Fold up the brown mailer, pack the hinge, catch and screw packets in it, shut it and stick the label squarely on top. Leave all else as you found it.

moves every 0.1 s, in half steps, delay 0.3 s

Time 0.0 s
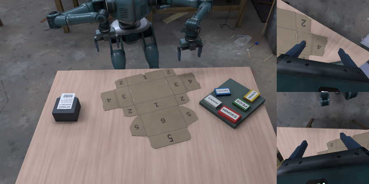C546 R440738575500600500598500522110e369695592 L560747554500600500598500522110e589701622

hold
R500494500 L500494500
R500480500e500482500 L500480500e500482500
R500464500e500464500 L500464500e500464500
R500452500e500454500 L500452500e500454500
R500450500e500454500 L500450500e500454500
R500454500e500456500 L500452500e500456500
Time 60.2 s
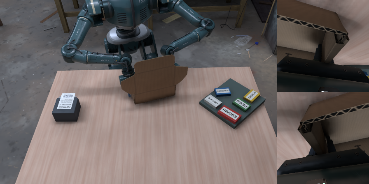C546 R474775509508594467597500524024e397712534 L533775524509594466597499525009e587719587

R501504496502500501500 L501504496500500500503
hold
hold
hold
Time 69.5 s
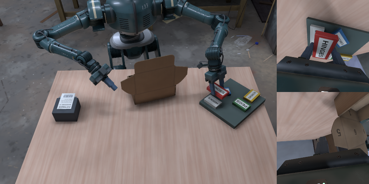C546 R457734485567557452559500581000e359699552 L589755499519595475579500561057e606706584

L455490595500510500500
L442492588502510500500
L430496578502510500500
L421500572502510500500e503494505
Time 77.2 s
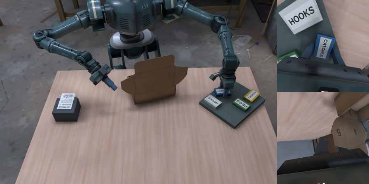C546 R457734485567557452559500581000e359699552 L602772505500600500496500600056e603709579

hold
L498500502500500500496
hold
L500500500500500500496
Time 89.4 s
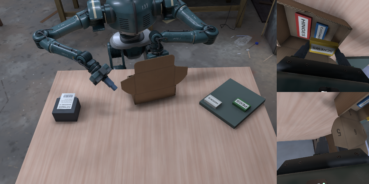C546 R457734485567557452559500581000e359699552 L514751524510595471595499531081e581709554

L479590494
L498574500
L502542500
L502518500
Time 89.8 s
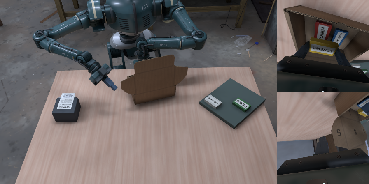C546 R457734485567557452559500581000e359699552 L497759518508595470597500525081e566711546

L502508500
hold
L500500500
L500500500
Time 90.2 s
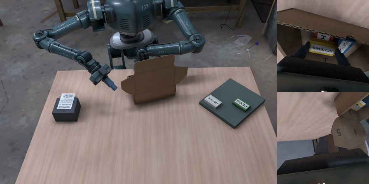C546 R457734485567557452559500581000e359699552 L496770518508595470597500525081e566717547

hold
L500500500502500500511
L500500500e498492498
L500500500500500500500
hold
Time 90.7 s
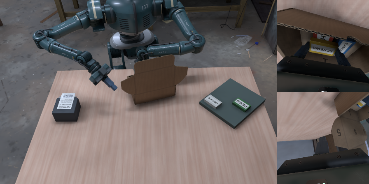C546 R457734485567557452559500581000e359699552 L497771518508595470597500525081e566717547

L500498500502500500500
L500478500511504504500
L500458500520508510500
L500448500524510513500
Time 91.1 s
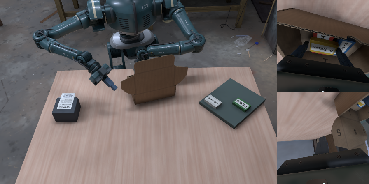C546 R457734485567557452559500581000e359699552 L497771518507595470597500525092e566716547

L500448500524512513500
L500448500524512511500
L507450504522510511460
L535460511502512509460
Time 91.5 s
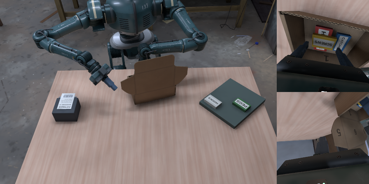C546 R457734485567557452559500581000e359699552 L497762518499599484598504519092e568713547

L568470519481516504460
L582474526469518502460e598482562
L582474526467516502460
L582476526469516502460
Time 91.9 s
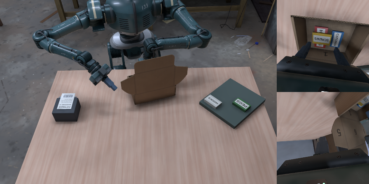C546 R457734485567557452559500581000e359699552 L502752520491599492599510511072e573709549

L583476523469516502460
L584476517469516502460
L584476510469518502500
L585478504469518502500
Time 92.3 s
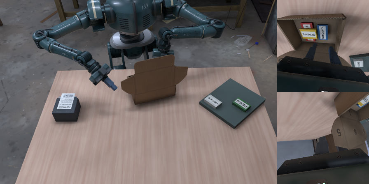C546 R457734485567557452559500581000e359699552 L520746525487594469599512495036e594706565

L586478499469516502500
L587478493469516504500
L582478488469516504500
L571478471467516502500
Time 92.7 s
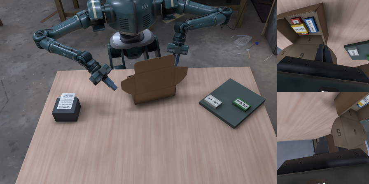C546 R457734485567557452559500581000e359699552 L538741527480584450597511479000e610703592

L556480452467516502500
L540484432469516502500
L527486426471516502500
L514492450481510502500
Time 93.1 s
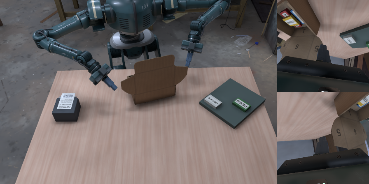C546 R457734485567557452559500581000e359699552 L555736523472570434594506466000e614696618

L505496483492502500500
L500498498
hold
R502500500 L498502500
